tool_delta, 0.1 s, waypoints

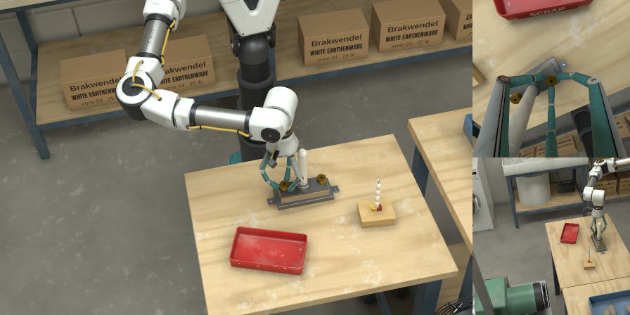R 9 1454 1238, 0 100 0, -64 0 77, 26, tips 0 -21 198, 17 10 199, -15 10 199. Camera 1519, -6 73 68, 100 8 0

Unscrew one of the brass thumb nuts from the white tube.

R500501500500500557501t500500500i501501500m499500500
